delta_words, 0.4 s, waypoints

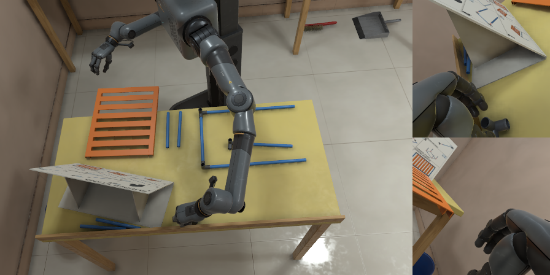R -596 1266 1133, -34 82 -46, -49 -58 -65, 35, tips 16 21 123, 26 72 124, 6 72 124, -13 40 67. L -138 1225 382, 0 100 1, 100 0 9, 32, tips 17 -23 123, 26 -71 125, 6 -71 125, -13 -40 67. Base. Camera 2051, -5 86 50, 100 6 0

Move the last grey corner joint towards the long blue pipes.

R right 0 close 1t500500500i500500500m500501500r500500500 L down 8 tipaway 0 open 1t500500500i500501500m500501500r500500500 B500500500
